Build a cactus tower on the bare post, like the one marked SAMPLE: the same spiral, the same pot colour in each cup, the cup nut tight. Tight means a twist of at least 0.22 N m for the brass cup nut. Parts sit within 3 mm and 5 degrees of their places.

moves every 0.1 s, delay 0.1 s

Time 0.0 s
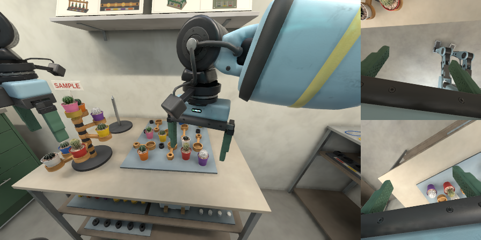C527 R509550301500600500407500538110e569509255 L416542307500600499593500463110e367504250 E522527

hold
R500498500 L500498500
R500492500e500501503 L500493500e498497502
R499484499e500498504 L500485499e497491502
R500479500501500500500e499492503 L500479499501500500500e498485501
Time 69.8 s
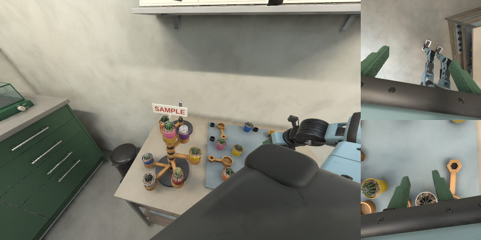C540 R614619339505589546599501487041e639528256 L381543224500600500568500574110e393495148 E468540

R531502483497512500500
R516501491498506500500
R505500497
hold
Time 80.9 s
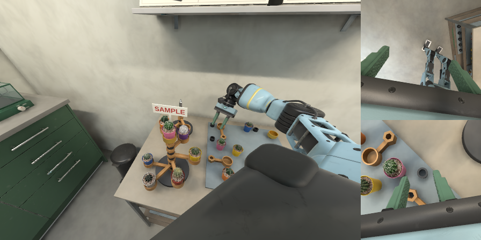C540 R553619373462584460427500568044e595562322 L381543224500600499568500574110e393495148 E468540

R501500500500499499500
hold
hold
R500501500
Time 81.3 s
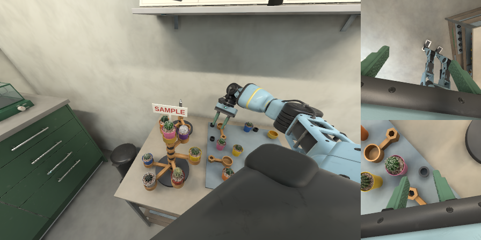C540 R554619373463584460426500568044e595562322 L381543224500600499568500574110e393495148 E468540

hold
hold
R501501500
hold
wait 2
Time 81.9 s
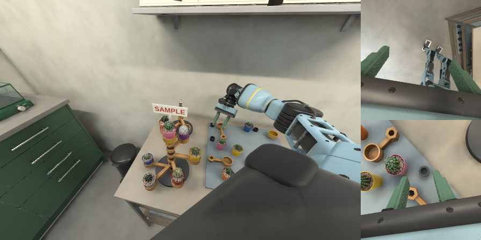C540 R554619373463584460427500568044e595562322 L381543224500600499568500574110e393495148 E468540

R495514496
R491528492
R488538489
R489541490
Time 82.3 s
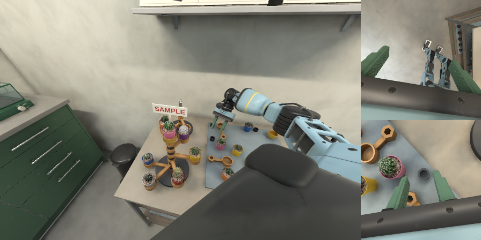C540 R551627371463584460426501568044e595565321 L381543224500600499568500574110e393495148 E468540

R492538492
R496529496
R499517499
hold
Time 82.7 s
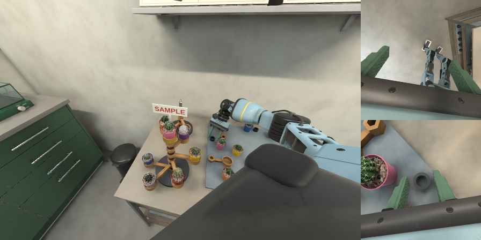C540 R548642368463584459426500568044e592572321 L381543224500600499568500574110e393495148 E468540

hold
R500501500500500500473
hold
R500501500
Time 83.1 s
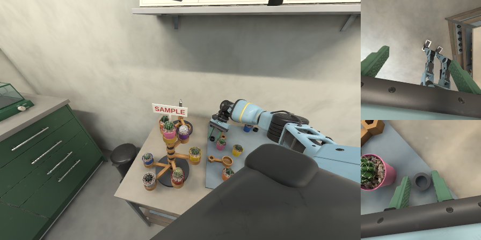C540 R548642368463584459427501568032e591572321 L381543224500600499568500574110e393495148 E468540

hold
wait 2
R499487501501501500500
R496472503501504500500
R486459509500511500500
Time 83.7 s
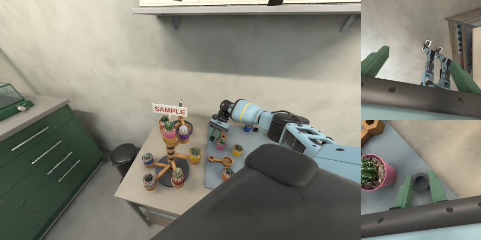C540 R548638368463584461427500569027e594569320 L381543224500600499568500574110e393495148 E468540

R474455515499519500500
R467452520500524500500
R466452523500526501500
R466452523500526501500
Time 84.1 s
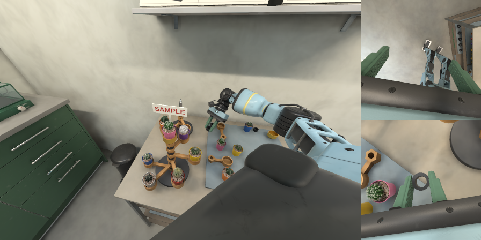C540 R539622374455584471446500584027e596564321 L381543224500600499568500574110e393495148 E468540

R466452522500526500500
R466452523500527500500e492482507
R466452523500527501500
R468454522500526501500
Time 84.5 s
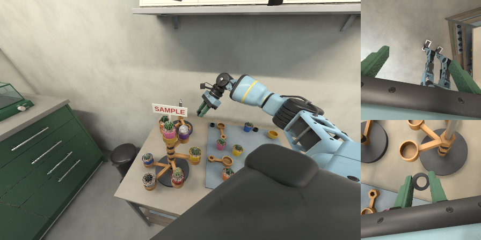C540 R522599385446584493487500599027e592556325 L381544224500600499568500574110e393495149 E468540

R470458520500524500500
R476464517500520500500
R483474513500515500500
R492487507500508500500
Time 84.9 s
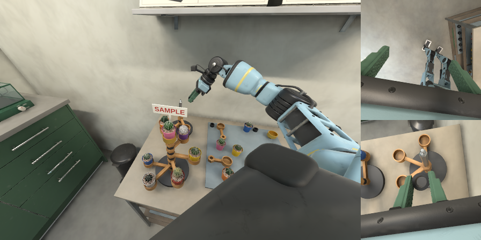C540 R511582393447584510519500598027e585551328 L381544224500600499568500574110e393495149 E468540

hold
hold
R488503503
R476504505
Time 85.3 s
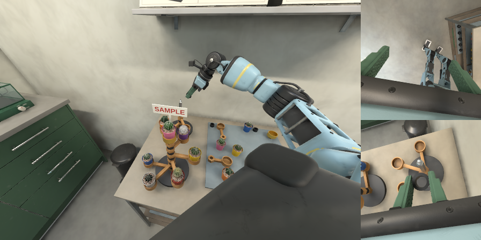C540 R509580395447584513524500597027e583551329 L381544224500600499568500574110e392495149 E468540

R473505506
R479504505
R488505503
R495507501
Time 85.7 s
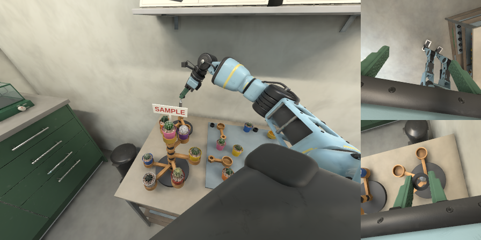C540 R500582397447584512523500597027e576551331 L381544224500600499568500574110e393495149 E468540

R499510501
R500511500
R500511500
R500511500
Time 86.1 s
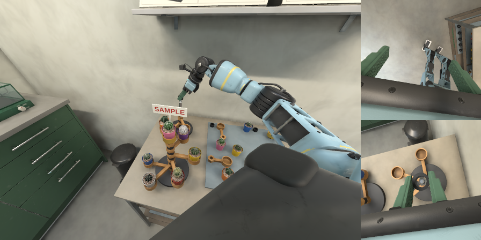C540 R498586397447584513523500597027e575553331 L381544224500600499568500574110e392495149 E468540

R500510500
R500510500
R500511500
R500514500
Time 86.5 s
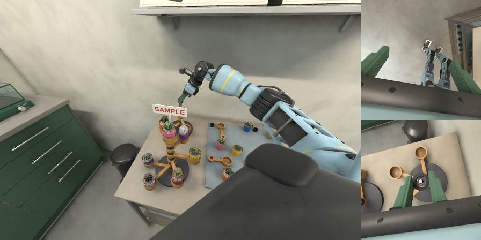C540 R498591397447584513524500597027e575555331 L381544224500600499568500574110e392495149 E468540

R500522500
R500531500
R500541500
R500546500
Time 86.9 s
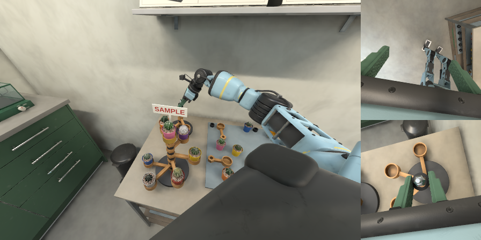C540 R498600397447584513523500597027e575559330 L381544224500600499568500574110e392495149 E468540

R500540500
R500528500
R500514500
R500505500
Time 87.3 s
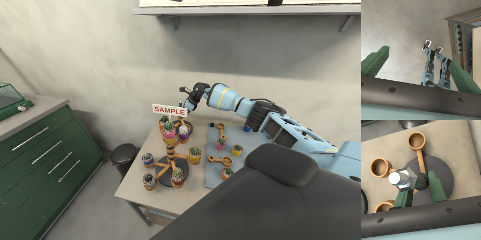C540 R498617397447584513523500597027e574566329 L381544224500600499568500574110e392495149 E468540

hold
hold
R500501500500500500513
hold
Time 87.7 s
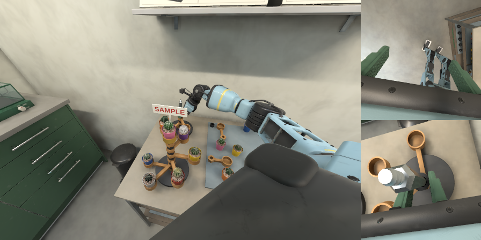C540 R498617397447584513523500597028e574566329 L381544224500600499568500574110e392495149 E468540

hold
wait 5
R500499500
hold
R500499500
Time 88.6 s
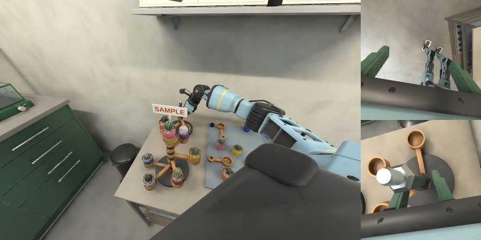C540 R498617397447584513523500597040e574566329 L381544224500600499568500574110e392495149 E468540

hold
hold
R505488499
R512477497
R520470495500496499500
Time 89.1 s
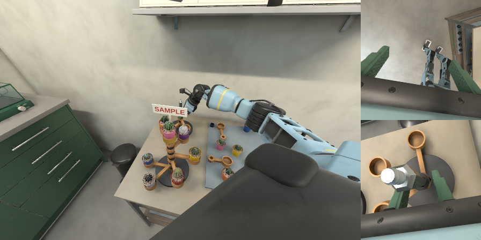C540 R499615397447584513523500597040e575565329 L381544224500600499568500574110e393495149 E468540

R526474492499490498500
R533488491500480497500
R539504489500470495500
R543511489500466493500
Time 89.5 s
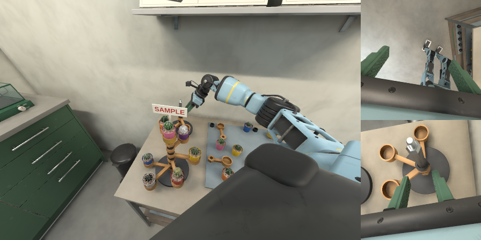C540 R512606393449586502502499600040e582561328 L381544224500600500568500574110e392495149 E468540

R543511489501466493500
R544512489502466494500
R545512489502466494500
R545512490503465494500
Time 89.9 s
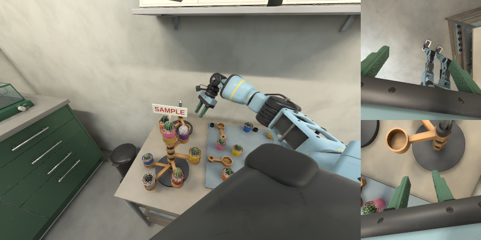C540 R531611388462590481454499589040e582560328 L381544224500600499568500574110e392495149 E468540

R545512491504465494500
R545512491505466495500
R545512492505466496500
R543511493506467497500
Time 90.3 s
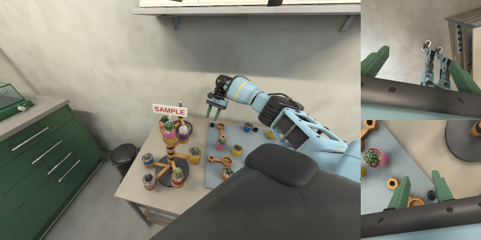C540 R548615385479594472420500560040e584559327 L381544224500600499568500574110e393495149 E468540

R540510493505469497500
R532508494504475498500
R523506497503482499500
R512504499502491500500
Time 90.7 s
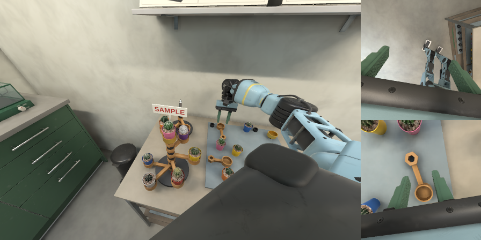C540 R564619382495596473402500519040e592559324 L381544224500600499568500574110e392495149 E468540

R504502499501497500500
R500500500
hold
R499502500
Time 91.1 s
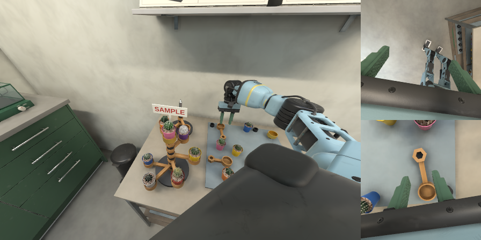C540 R568620382497597475401500511040e594559323 L381544224500600499568500574110e392495149 E468540

R499514497
R499527495
R499537494500501500500
R499541494
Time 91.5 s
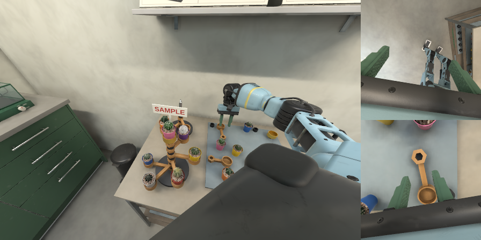C540 R568626381497597474401500511040e594561323 L381544224500600499568500574110e392495149 E468540

R500537495
R500528498
R500516500
hold
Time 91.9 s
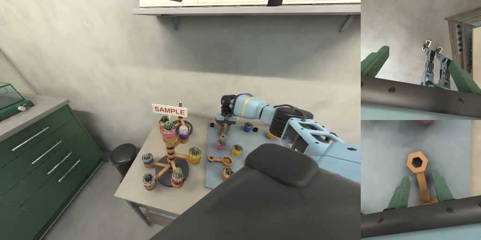C540 R567642379497597474401500512040e591568322 L381544224500600499568500574110e392495149 E468540

hold
R500500500500500500460
hold
hold
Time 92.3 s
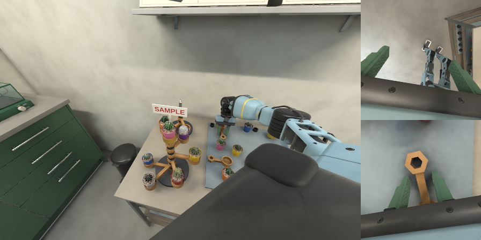C540 R567643379497597474401500512025e591568322 L381544224500600499568500574110e392495149 E468540

hold
hold
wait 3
R499486500500501500500e505491501
R495472501500504500500e507485501
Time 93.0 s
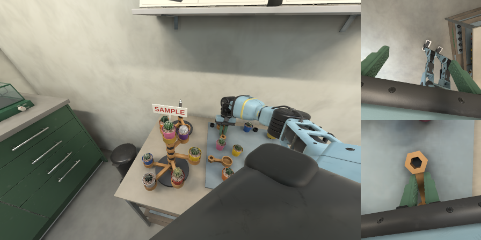C540 R567643379497597474401500512013e591568322 L381544224500600499568500574110e392495149 E468540

R484463506500515500500
R472460511499526500500
R464459514499532500500
R462460516500534500500
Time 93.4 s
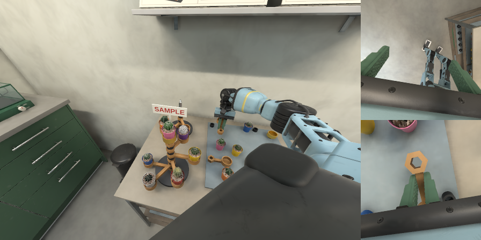C540 R559626382490597476408500538013e590561325 L381544224500600499568500574110e392495149 E468540

R462460516500535500500
R462459516500536501500
R463460517500536501500
R463461517500535500500
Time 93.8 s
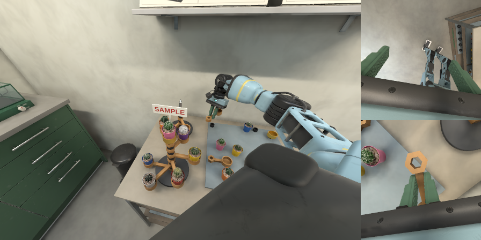C540 R543609389479597484439500579013e584556328 L381544224500600499568500574110e392495149 E468540

R463460517500535500500
R463460517500536500500
R465461516500535500500
R467463515500532500500
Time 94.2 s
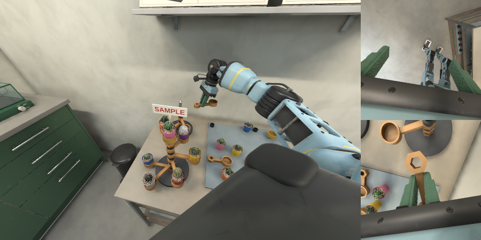C540 R529594395475597495481500598013e577551330 L381544224500600499568500574110e392495149 E468540

R474470513500526500500
R481479509500519500500
R490490505500510500500
R497497502
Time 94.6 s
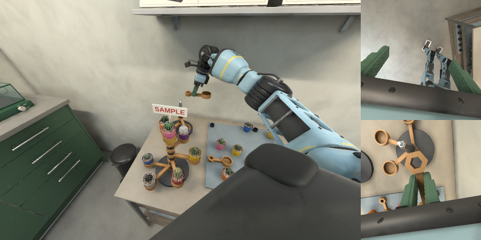C540 R517581401475597505519500598013e568545333 L381544224500600499568500574110e393495149 E468540

hold
hold
R490502493
R480504486
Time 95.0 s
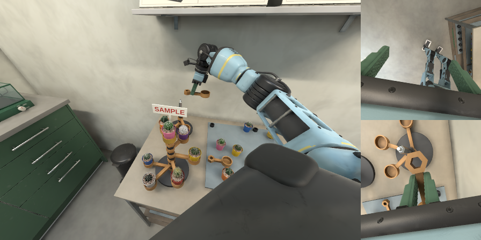C540 R516581401475597505522500598013e567545333 L381544224500600499568500574110e392495149 E468540

R478505485
R483505488
R489506493500500500500
R495507497
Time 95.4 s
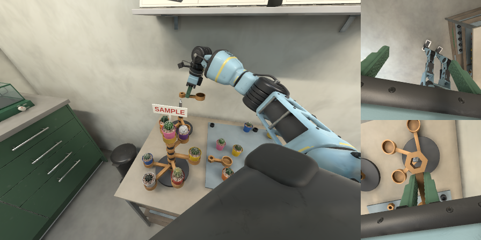C540 R508583396475597506522500598013e567547333 L381544224500600499568500574110e392495149 E468540

R499509499
R500511500
R500511500
R500510500
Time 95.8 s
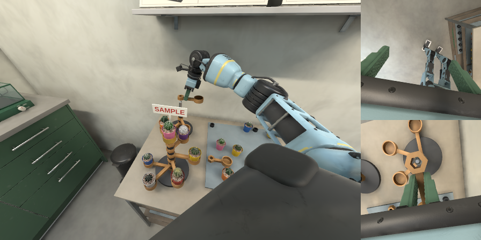C540 R507587395475597506522500598013e567549333 L381544224500600499568500574110e392495149 E468540

R500508500
R500508500
R500508500
R500508500
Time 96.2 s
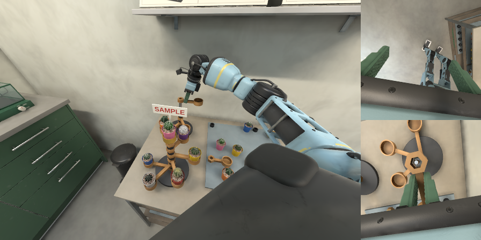C540 R507591395475597506522500598013e568550332 L381544224500600499568500574110e392495149 E468540

hold
R500502500
R500500500
hold
R500502500
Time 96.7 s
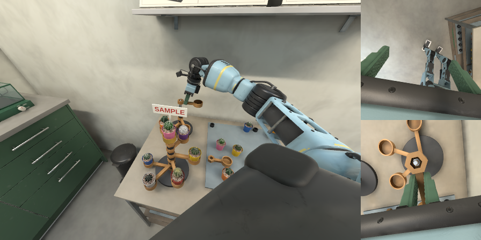C540 R507592395475597506522500598013e568551332 L381544224500600499568500574110e392495149 E468540

R500512500
R500525500
R500537500
R500541501
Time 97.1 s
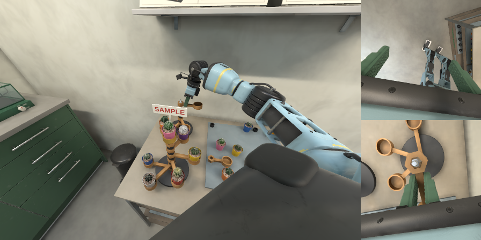C540 R507600395475597506522500598013e568555332 L381544224500600499568500574110e392495149 E468540

R500535500
R500524500
R500512500
hold
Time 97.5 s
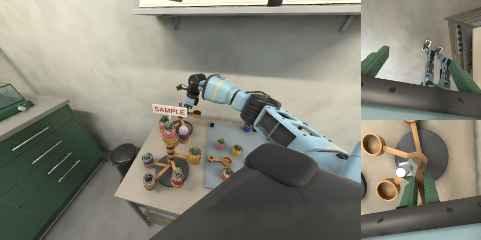C540 R507613395475597506522500598013e568560331 L381544224500600499568500574110e392495149 E468540

hold
R501500500500501500525
hold
R500500500500500500500
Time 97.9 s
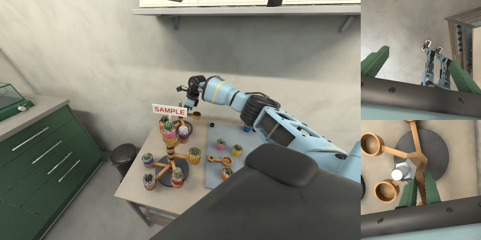C540 R507613395475597506523500597030e568560331 L381544224500600499568500574110e392495149 E468540

hold
hold
hold
R501488500
R505477500500501501500
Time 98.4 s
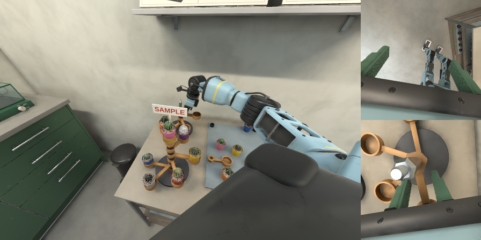C540 R507613395475597506522500597038e568559331 L381544224500600499568500574110e392495149 E468540

R520472501501503503500
R535477502501505506503e539490493
R547485503502506508500
R551494503502507508504
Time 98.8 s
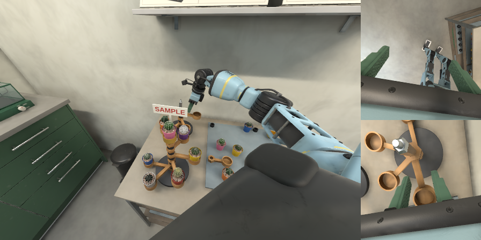C540 R518602396470595509528500596041e583555328 L381544224500600499568500574110e393495149 E468540

R553503503503507508500
R551510503503507508500
R549519503502507508500
R546524504503506508500
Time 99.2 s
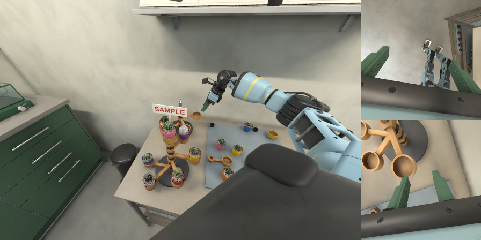C540 R537603397461591516536499593042e597556322 L381544224500600500568500574110e392495149 E468540

R543529504503506507503
R538529503503505506500
R529524502502504504500
R521517501501503503500
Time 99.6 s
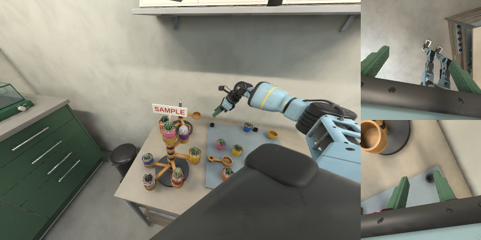C540 R555615398454585523544500590045e608558314 L381544224500600500568500574110e392495149 E468540

R511509501
hold
hold
R500500500
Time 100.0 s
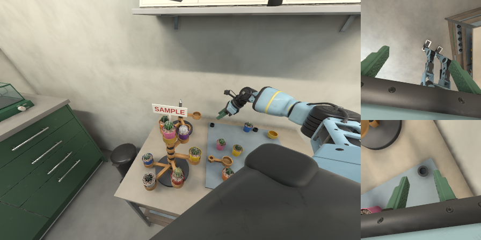C540 R561619399452584525547500588045e610559313 L381544224500600499568500574110e393495149 E468540

R499503500
R495514503
R489527506
R485538508
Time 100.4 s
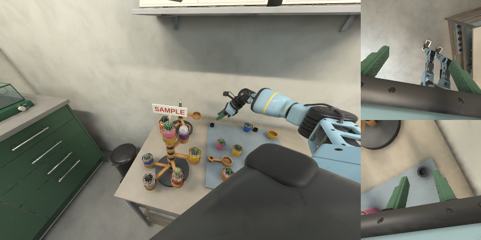C540 R559625400452584525547500589045e607562314 L381544224500600499568500574110e392495149 E468540

R485542508501501500500
R490538505
R495530502
R499517501
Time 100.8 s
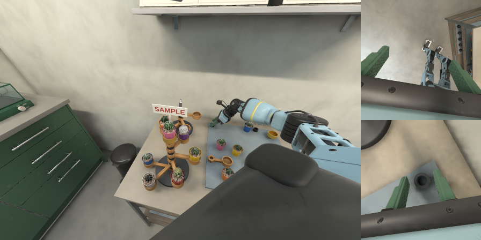C540 R555639402452584526547500588045e601569317 L381544224500600499568500574110e393495148 E468540

hold
hold
R500501500500500500472
hold
